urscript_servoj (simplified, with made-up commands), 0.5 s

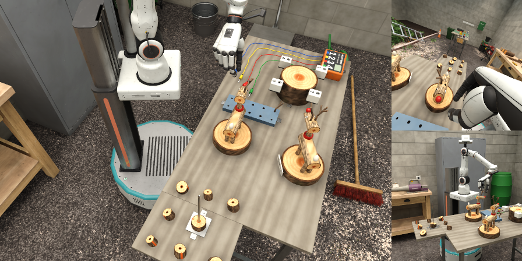R joints -10 -4 127 -69 96 124, 437 -105 1113, 21 -20 -96, -52 -85 6, 9, tips 21 44 177, 22 89 178, 9 62 105, -14 57 94, -31 56 85. Torso joints 595. Base. Camera 244 -1112 2026, 1 60 -80, 100 -2 0
servoj([-0.1823, -0.0622, 2.2125, -1.2004, 1.6692, 2.1599])
rq_move(237)
set_thumb([0.021, 0.044, 0.177])
set_index([0.022, 0.089, 0.178])
set_middle([0.009, 0.062, 0.105])
set_ring([-0.014, 0.057, 0.094])
set_little([-0.031, 0.056, 0.085])
set_torso([0.595])
set_base([0.000, 0.000, 0.0000])

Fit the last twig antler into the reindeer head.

servoj([-0.0980, 0.1874, 1.9276, -1.1703, 1.5568, 1.5502])
rq_move(238)
set_index([0.022, 0.088, 0.178])
set_little([-0.030, 0.056, 0.085])
set_base([0.000, 0.000, 0.0001])
